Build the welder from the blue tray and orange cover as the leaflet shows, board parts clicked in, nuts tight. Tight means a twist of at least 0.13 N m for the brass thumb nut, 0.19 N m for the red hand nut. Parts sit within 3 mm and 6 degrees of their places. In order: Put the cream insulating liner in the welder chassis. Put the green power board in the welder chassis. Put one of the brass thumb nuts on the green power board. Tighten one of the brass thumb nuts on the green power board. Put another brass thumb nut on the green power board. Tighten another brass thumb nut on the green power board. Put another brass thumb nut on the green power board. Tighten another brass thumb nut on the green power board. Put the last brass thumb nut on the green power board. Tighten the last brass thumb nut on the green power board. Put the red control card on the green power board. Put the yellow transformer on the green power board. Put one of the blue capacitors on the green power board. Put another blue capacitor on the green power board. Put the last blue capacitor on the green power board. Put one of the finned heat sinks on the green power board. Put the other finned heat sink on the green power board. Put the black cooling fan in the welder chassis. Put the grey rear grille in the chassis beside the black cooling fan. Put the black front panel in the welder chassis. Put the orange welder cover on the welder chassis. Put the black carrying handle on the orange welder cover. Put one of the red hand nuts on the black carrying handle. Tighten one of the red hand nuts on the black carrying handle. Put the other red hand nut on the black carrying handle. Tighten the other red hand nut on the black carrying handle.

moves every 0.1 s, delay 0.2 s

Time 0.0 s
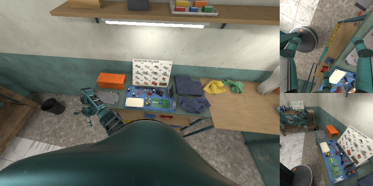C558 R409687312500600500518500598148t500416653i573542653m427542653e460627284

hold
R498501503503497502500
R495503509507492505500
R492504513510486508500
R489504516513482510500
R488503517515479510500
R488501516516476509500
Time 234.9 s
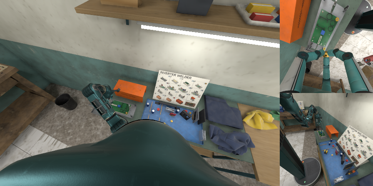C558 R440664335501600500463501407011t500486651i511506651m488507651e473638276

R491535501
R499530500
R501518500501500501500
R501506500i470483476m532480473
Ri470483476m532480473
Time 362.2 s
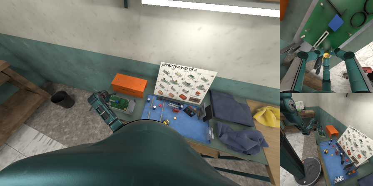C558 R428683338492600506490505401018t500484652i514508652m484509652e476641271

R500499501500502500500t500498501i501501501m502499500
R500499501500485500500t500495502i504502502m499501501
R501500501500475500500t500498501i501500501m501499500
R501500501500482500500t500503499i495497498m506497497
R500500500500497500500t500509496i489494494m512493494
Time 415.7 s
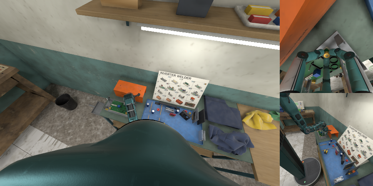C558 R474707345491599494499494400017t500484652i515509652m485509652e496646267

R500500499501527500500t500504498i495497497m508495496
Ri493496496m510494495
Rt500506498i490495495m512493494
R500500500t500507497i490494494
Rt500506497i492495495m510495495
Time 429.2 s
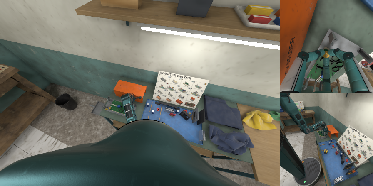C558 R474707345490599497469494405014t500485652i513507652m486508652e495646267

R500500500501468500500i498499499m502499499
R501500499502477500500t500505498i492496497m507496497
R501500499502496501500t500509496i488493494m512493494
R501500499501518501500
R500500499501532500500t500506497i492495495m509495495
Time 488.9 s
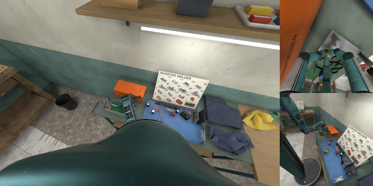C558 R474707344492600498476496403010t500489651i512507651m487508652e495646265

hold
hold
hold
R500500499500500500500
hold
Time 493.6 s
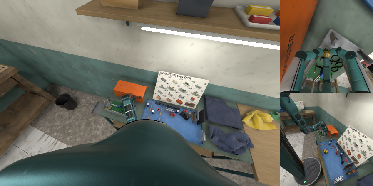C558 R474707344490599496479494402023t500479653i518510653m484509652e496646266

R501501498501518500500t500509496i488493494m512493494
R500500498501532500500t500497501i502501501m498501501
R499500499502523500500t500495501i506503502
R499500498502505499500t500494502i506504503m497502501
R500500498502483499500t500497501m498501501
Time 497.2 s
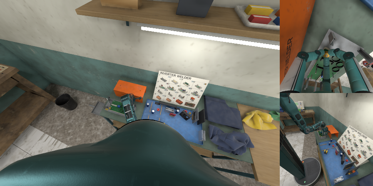C558 R474707344490599497470494405015t500485651i513508652m485509652e495646266

R501500499502485501500
hold
Rt500500499
hold
hold
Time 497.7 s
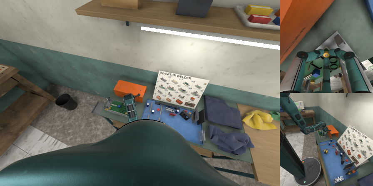C558 R474707344492599494500494400017t500484652i514508652m485509652e496646266

R501500499
Ri499500499
hold
R500500499502500500500t500501500
R500500498504501499500t500497502i502501502m499501501
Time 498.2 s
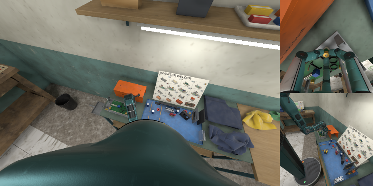C558 R474707344491599494500494400017t500483651i514508651m485509652e496646266

R500500498504501498500t500501502i498499502m503498501
Rt500502501i502501501m499500500
Rt500505500
Rt500505500
Rt500505500
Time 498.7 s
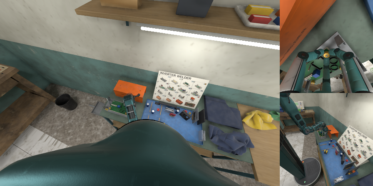C558 R474707344492600497500497400017t500484652i515508653m484509653e496647264

Rt500507496i489494495m511494495
Rt500519488i474485483m526485484
Rt500529478i464479469m537479469
R499501496502505499500t500530478i465480469m537478467
R499500496502513499500
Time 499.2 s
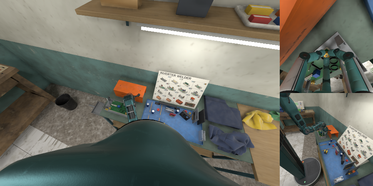C558 R474707344492600497500497400011t500488652i512507651m485508651e496647264

R499500496501518500500i467481470
R498500497502519499500t500527480m538478466
R498500497502514499500t500526481
R498499498502507499500
R498499498
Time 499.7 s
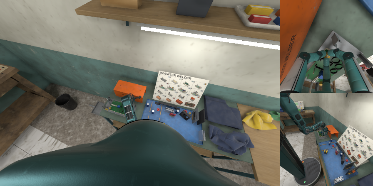C558 R474707344492600498477497403010t500490650i511506650m485509651e495647264

hold
R499499499500500500500
hold
hold
hold
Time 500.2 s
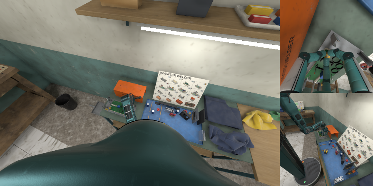C558 R474707344492600497472495404010t500490650i511506650m485509651e495646265

hold
R500500499500500500500t500525482i466481469m538477465
hold
hold
hold
R500500500500500500500
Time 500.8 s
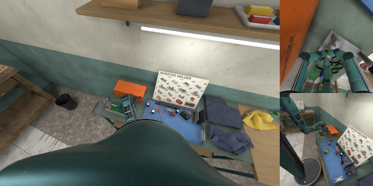C558 R475707344492600497473495404010t500490650i511506650m485509651e495646266

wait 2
Rt499525483i466481469m538477464
Rt500519488i472485478m531481475
Rt500507497i489494495m512493494
Rt500499500i500500501m500500501
Rt500499500i501500500m499500500
Rt500499499i501501499m499501499
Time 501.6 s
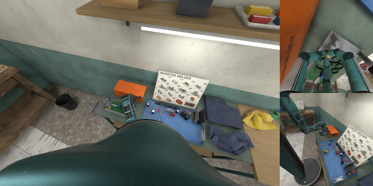C558 R475707344492600497473495404011t500490650i512507650m485509652e495646266

Rt500499499
hold
hold
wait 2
R499500499503486500500
R498499498504473500500
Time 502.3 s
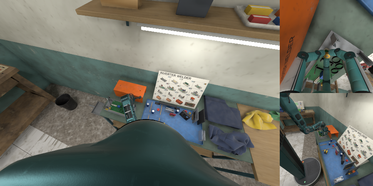C558 R475707344493600497473495404016t500487650i514508650m482510651e495646266

R499500498502480500500
Rm501499500
Ri498499499m502499500
hold
Ri498499499
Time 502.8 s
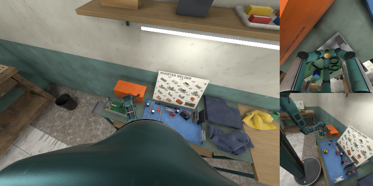C558 R474707344494600497499497400017t500487650i515509651m483510651e496647264

Ri498499499
Ri497498499
hold
Rt500501500
R501500497m501499500
R500500495i495497498m505497498
Rt500513493i481489488m521488487
Rt500524484i469482475m533481474
Rt500527481i465480469m535480469
R501500496502502500500i466480470m534480470
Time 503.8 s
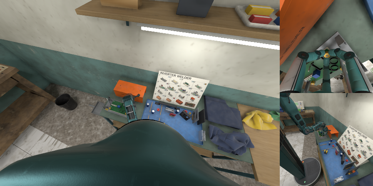C558 R474707343493600497499497400013t500487650i513508650m486508651e496647264

R501500496502508500500
R500499496502515500500
R500499496502519500500t500525483
R500499498502518500500
R499499498502512499500
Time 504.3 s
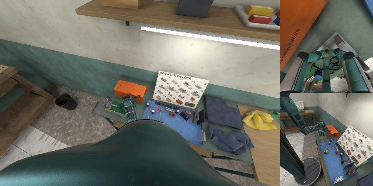C558 R474707343493600497487496401011t500489649i512507650m486508650e496647264

R499499498503505499500
hold
hold
R500499499500500500500
hold
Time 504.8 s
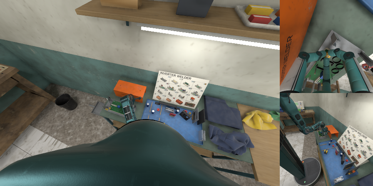C558 R474707343493600499471497404010t500490649i512507650m486508651e495647264

hold
hold
R500500499500500500500
hold
hold
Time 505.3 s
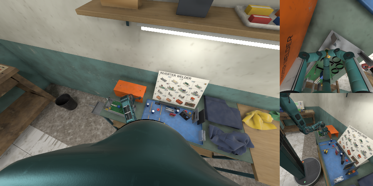C558 R474707343493600499471497404010t500490649i512507650m486508651e495647265

hold
Rt500522485i468482472m534481471
Rt500511494i483490489m519490489
Rt500499500i499500500m501500500
Ri501500500m499500500
hold
R500500500
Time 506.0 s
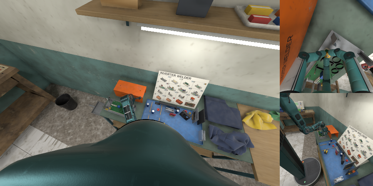C558 R474707344493600498471496404012t500489649i513507650m485509651e495647265

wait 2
R500500499502491500500i498499499m502499499
R499500498502476500500
R499500498501476500500t500502499
R500500498502488501500i497498499
Rm502499500
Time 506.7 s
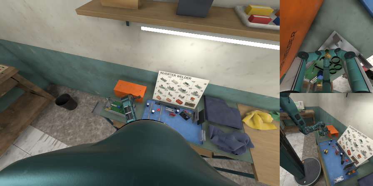C558 R474707344493600499481497402015t500488649i514508651m484509651e496647264

Ri496498499
Rt500503498
Ri496498498m503498499
hold
Ri496497498
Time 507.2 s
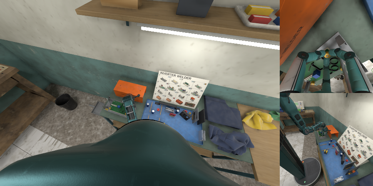C558 R474707343493600498498497400014t500488649i514508651m484509651e496647264

hold
R500500497t500504498
R500500496501501501500t500499501i500500501m500500501
R500500495t500506498i486492493m515491492
Rt500518490i473484480m529483479
Rt500527481i465480468m536479467
Ri466480470m535480469
R500499496502505500500t500525482
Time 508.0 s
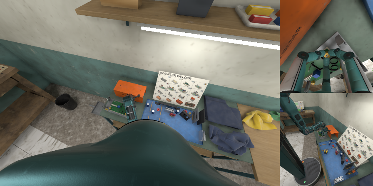C558 R474707343493600497497497400012t500488650i513507651m486508651e496647263

R500499496502513500500
R500499497502517500500
R500499498502518499500t500524483
R500499498502514499500
R499499498502507499500
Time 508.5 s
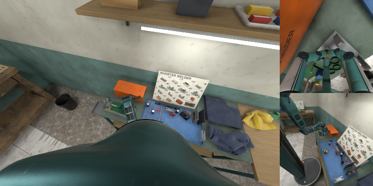C558 R474708342492600498482496402010t500489649i512507650m486508651e496647263

hold
hold
R500499499500500500500
hold
hold
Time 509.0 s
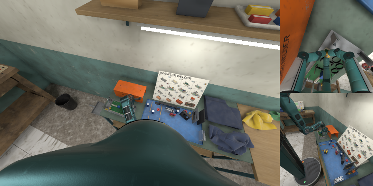C558 R474708342493600499470497405010t500489649i512507650m486508651e495647264

hold
Rt500520487i472483478m529483477
Rt500508495i488493493m512493493
Rt500499500i500500501m500500501
Ri501500500m499500500
hold
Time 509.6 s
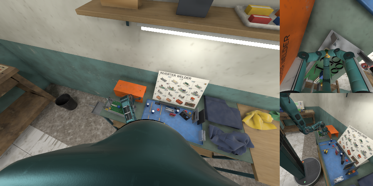C558 R474708342493600498471496404011t500489649i512507650m486508651e495647264

Rm501499499
hold
R500500499501499500500t500502499i498499499
R500500499503487500500m502499499
R500499499503474500500
R500499499502479500500t500502499i497498499m502499499
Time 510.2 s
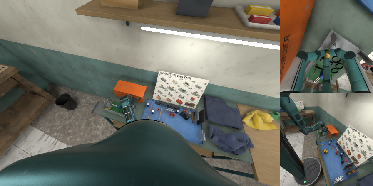C558 R474707342493600498471496404015t500487649i514508651m485509651e495647264

Rt500502499
Ri495497498m502499499
R501500498t500503499
Rm503498499
Ri495497498
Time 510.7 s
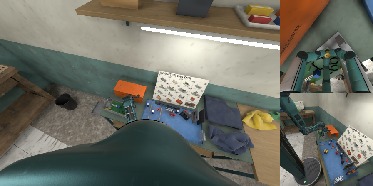C558 R474707343494600498496497400015t500487649i515509651m485509651e496647263

hold
Ri494497497
Rm504498498
R501500497501500501500t500503498i494496496
R500500495501501501500t500499501i495497498m505497498
Rt500510495i482489489m520489488
Rt500522487i470482476m532482475
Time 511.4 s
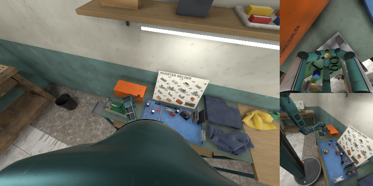C558 R474707342493600497496497400014t500488649i514508651m485509651e497647263

Rt500527482i465480469m536479468
R501500496502501500500
R500499496502507500500i466480470
R500499495502514500500t500523483
R500499496501517500500
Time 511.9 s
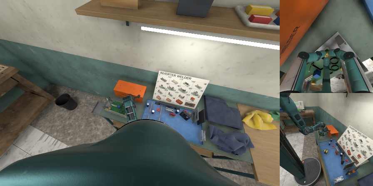C558 R474707342493600497495497400011t500490649i513507650m486508651e496647262

R500499497501517500500
R499500498502512499500
R499500498
hold
R499500498501501500500
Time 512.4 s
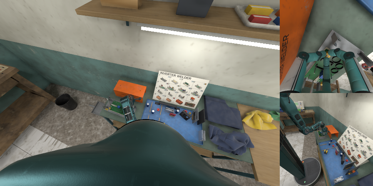C558 R474707342492600499470497405010t500490648i513507650m487508651e495647263

R500500500500500500500t500515491i465480468m536479468
hold
hold
Rt500517488i469482474m531482473
Rt500518487i468482472m532482472
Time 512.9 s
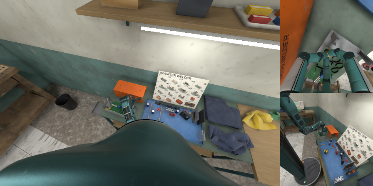C558 R474706342493600499469497405004t500494646i511507649m489506649e495647264

R500503500i468482473
Rt500510493i476486483m523487483
Rt500496502i493496497m507496497
Rt500487506i505503503m495503503
Rt500485506i507504503m493504503
Rt500484506i507504503m492505503
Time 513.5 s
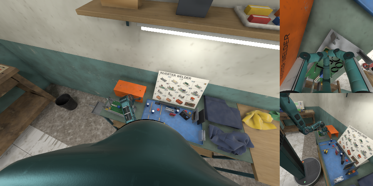C558 R474706342493600499469497405005t500494647i511507649m489506649e495647264

Rt500493502i506503503m493504503
R500501500501497500500t500499500i501501501m497502501
R500501499502484500500t500502499m498501501
R500501498501474501500i498499499
R501501498501481501500
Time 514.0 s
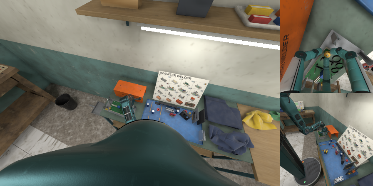C558 R474707342493600499471497404026t500478653i519511653m483510652e495647263

Rt500501500
hold
hold
Rm501500500
hold
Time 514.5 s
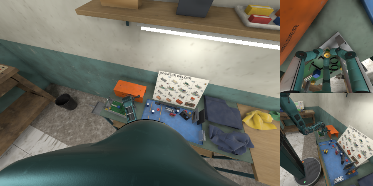C558 R474707342493600498495497400024t500480652i517510652m482510653e496647262

hold
R501501496501498500500t500499500
R501501495501496500500t500503500i498499500m503498500
Rt500505500i496498500m505497500
Ri496498500
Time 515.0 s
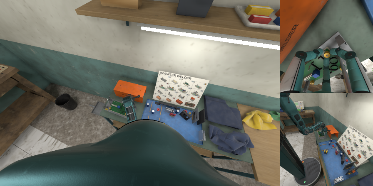C558 R474707342493600497497497400023t500480652i517510652m483510653e497647262

R500500496t500504500i496497500m502499499
Rt500505497i493496496m509495495
Rt500514492i482489488m520488487
R500500497503501500500t500521487i473485480m529484479
R500500497503507500500t500522486i473484478m530483477
R500500497502514500500t500522486i471484477m531482475
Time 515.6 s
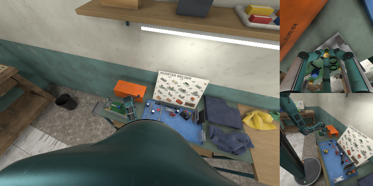C558 R474707341493600496499496400013t500486652i513507652m486508652e497647262

R500500497503517500500t500522486
R499499498503517499500
R499499498503511498500m532481474
hold
hold
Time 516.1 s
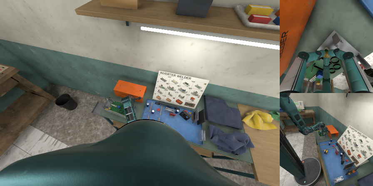C558 R474708341491600497477495403011t500488650i512507651m487508652e496647262

R500499499500500500500
hold
hold
hold
R500500499500500500500
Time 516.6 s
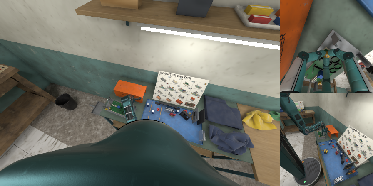C558 R474708341491600496475494403011t500488650i512507651m487508652e496647263

hold
hold
hold
Rt500520488i472485479m531482475
Rt500510495i486492492m516491491
Rt500499500i499500500m501500500
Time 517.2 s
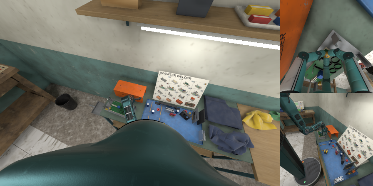C558 R474708341491600496475494403012t500487650i512507651m486508652e496647264

Ri501500500m499500500
Rt500499500i501501500m499501500
R500500500t500499499i501501499m499501499
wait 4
R500499499505487499500
R499499499505475499500
R500499498502482499500
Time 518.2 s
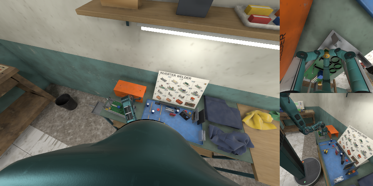C558 R474708341491600496475494403017t500485650i514508651m484509652e496647264

hold
R501500498502499501500
hold
hold
hold
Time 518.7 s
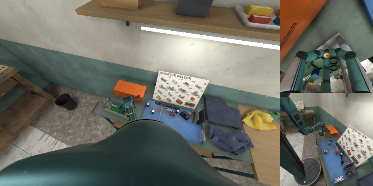C558 R474707341493600497498497400018t500485650i515509651m484509652e497647262

R501500497
R501500496t500497503i501500502m501499501
Rt500500503i499499502m503498501
Ri498499501
Rt500504500i496498500m501500499
Rt500505497i492496496m509495495
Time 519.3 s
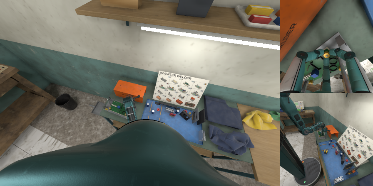C558 R474707341493600497498497400019t500483652i516509652m484509653e497647261

Rt500513492i483490489m519489488
R500500497502501500500t500519488i476486482m527484481
R500500497502507500500t500521486i473484478m530483477
R500499497502514500500t500522486i472484477m531482475
R500499497502517499500i472484478m532482475
R499499498503517499500
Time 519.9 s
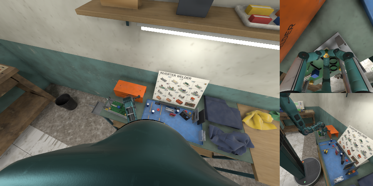C558 R474708341493600497497496400012t500487651i512507651m486508652e497647261

R499499499503512498500m532481474
hold
hold
hold
R500499499500500500500
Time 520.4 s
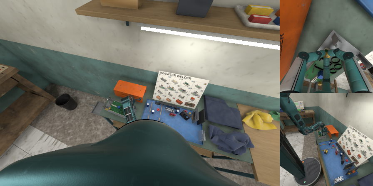C558 R474708340491600498473495404011t500488650i512507651m486508652e496647262

hold
hold
hold
Rt500512493i481490488m521488486
Rt500502499i496498498m504498498
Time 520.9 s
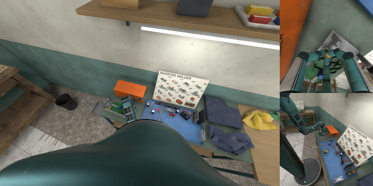C558 R475708340491600496474494404011t500488650i512507651m486508652e496647263

Rt500499500i501500500m499500500
Rt500499500m499501500
Rt500498500i501501500m499501500
hold
Rm500500499
Ri500500499
hold
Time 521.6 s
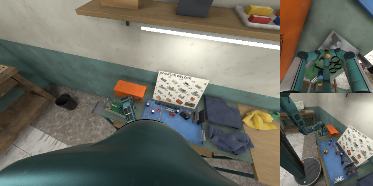C558 R474708340491600497473494404017t500485651i514508651m484509652e496647263

hold
hold
R499499499504486499500
R499499499504474499500
R501499499502481499500
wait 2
R500500499
